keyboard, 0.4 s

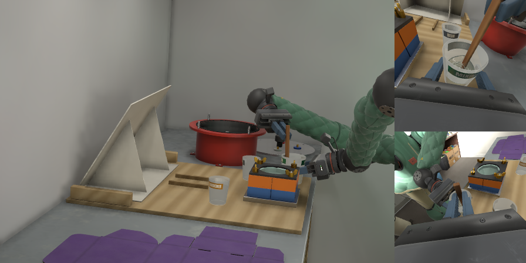R 308 423 2036, 34 36 -87, -93 -1 -37, 11. L 329 525 1995, -89 32 31, 33 0 94, 67. Base. Camera 576, 1 21 98, 100 -7 0

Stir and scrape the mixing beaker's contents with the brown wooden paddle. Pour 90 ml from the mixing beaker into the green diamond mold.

R> d44 r1 s22 x11 L> d1 r1 x3 B 0 0 0.1
